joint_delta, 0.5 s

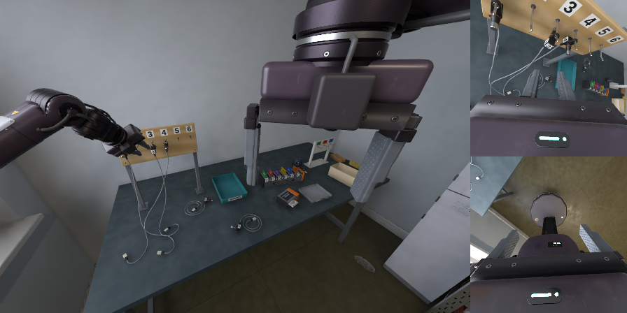R joints 171 10 -138 89 85 103 -54, 307 -16 586, -1 -1 -100, 0 -100 1, 110. L joints 140 78 -117 89 -70 -4 -32, 590 514 426, 70 9 -71, 57 -68 47, 31. Torso joints 762. Base. Camera 142 26 700, 85 21 -48, 25 -97 0

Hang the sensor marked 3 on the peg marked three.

R499498500499501499500500 L504518527606459468584500 B500500500
